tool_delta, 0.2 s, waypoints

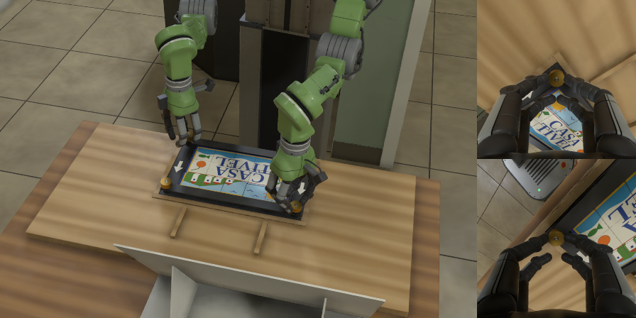R -129 949 1150, 0 100 0, 52 0 -85, 21, tips 18 -18 147, 18 19 147, -18 15 145, -18 -16 146. L 119 949 938, 0 100 0, -81 0 -59, 20, tips 19 18 146, 18 -19 146, -18 -8 143, -18 8 143. Base. Camera 1004, 0 66 75, 100 -1 0

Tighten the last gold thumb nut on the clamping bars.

R502492500500500557483t501514495i500483493m500486494r500515494 L502492501500500559485t500494498i501510497m500499500r500501500 B500500500
